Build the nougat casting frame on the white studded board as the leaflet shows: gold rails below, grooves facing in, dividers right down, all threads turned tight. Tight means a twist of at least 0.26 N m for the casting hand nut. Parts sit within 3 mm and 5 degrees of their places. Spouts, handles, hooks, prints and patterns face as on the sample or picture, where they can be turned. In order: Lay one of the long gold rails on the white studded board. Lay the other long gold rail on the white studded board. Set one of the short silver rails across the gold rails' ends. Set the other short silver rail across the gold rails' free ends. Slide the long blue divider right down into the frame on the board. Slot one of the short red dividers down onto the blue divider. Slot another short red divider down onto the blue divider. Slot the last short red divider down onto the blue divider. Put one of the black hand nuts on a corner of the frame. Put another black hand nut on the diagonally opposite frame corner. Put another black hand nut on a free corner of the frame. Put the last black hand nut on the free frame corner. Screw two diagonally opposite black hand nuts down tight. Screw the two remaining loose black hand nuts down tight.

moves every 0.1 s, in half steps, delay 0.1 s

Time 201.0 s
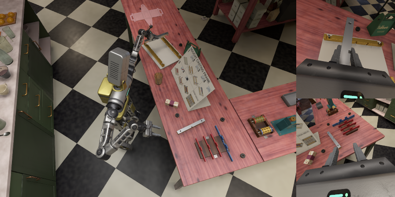C561 R519840361585553495494500400046e419837323 L522871644571562534543500410028e458874568

L474546585502486499500
L482558560502490499500e515490505
L490560534500494500500
L498546513
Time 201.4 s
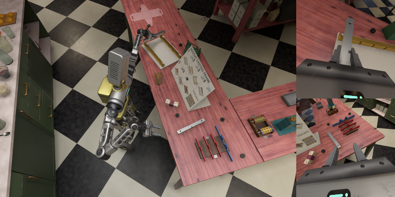C561 R519840361585553495494500400046e419837323 L518883658568562539550500413028e461871570

L501526502
L501512497
hold
hold
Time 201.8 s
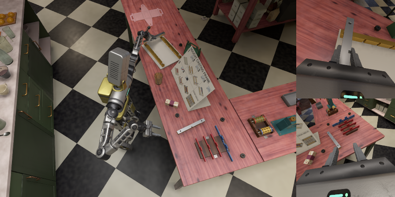C561 R519840361585553495494500400046e419837323 L518888658568562539550500413028e461872570

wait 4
L501496497
hold
hold
hold
